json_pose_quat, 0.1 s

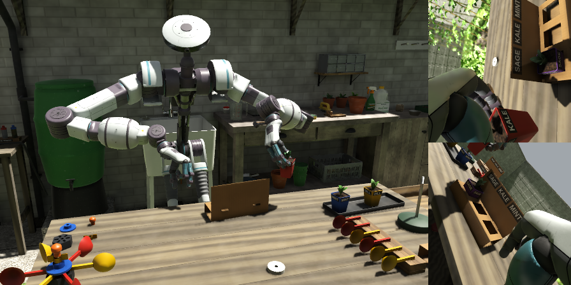R 565 -125 915, 38 -5 -93, 74 62 27, 38, tips 21 18 153, 22 98 154, 8 54 93. L 687 299 1025, 31 50 -81, -77 64 10, 50, tips 21 -21 153, 30 -92 155, 6 -92 155. Base. Camera 1944 -346 1502, -93 25 -28, 26 97 -1
{"right": {"position": [0.565, -0.125, 0.915], "rotation": [0.183, 0.432, 0.881, 0.063], "gripper": 0.038, "thumb": [0.021, 0.018, 0.153], "index": [0.022, 0.098, 0.154], "middle": [0.008, 0.054, 0.093]}, "left": {"position": [0.687, 0.299, 1.025], "rotation": [0.259, -0.390, 0.867, 0.173], "gripper": 0.050, "thumb": [0.021, -0.021, 0.153], "index": [0.030, -0.092, 0.155], "middle": [0.006, -0.092, 0.155]}, "base": [0.000, 0.000, 0.000]}

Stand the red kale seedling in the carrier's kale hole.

{"right": {"position": [0.565, -0.125, 0.916], "gripper": 0.037, "thumb": [0.021, 0.019, 0.153], "index": [0.021, 0.097, 0.154], "middle": [0.009, 0.054, 0.093]}, "left": {"position": [0.672, 0.250, 1.024], "rotation": [0.263, -0.352, 0.884, 0.161], "gripper": 0.035, "thumb": [0.022, -0.031, 0.152], "index": [0.029, -0.085, 0.154], "middle": [0.006, -0.088, 0.154]}}
